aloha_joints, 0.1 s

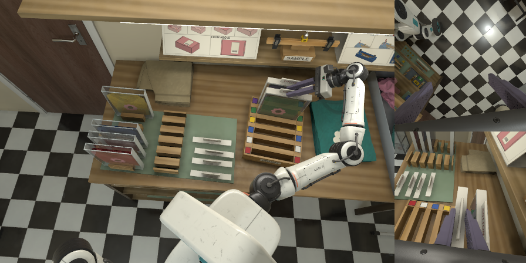R joints 89 119 -74 63 -52 98 -79, 210 -688 289, 60 34 -72, 50 -87 0, 22. L joints 129 -3 84 105 55 91 81, 259 529 332, 8 -6 -100, -6 100 -6, 128. Torso joints 393. Base. Camera 109 22 1253, 26 -29 -92, -74 -67 -1
[2.243, -0.044, 1.466, 1.825, 0.955, 1.593, 1.408, 1.00, 1.550, 2.085, -1.284, 1.098, -0.914, 1.712, -1.371, 0.17, 0.393, 0.000, 0.000, 0.000]

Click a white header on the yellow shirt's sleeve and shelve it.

[2.243, -0.043, 1.466, 1.825, 0.955, 1.593, 1.408, 1.00, 1.546, 2.083, -1.276, 1.106, -0.914, 1.708, -1.360, 0.17, 0.393, 0.000, 0.000, 0.000]
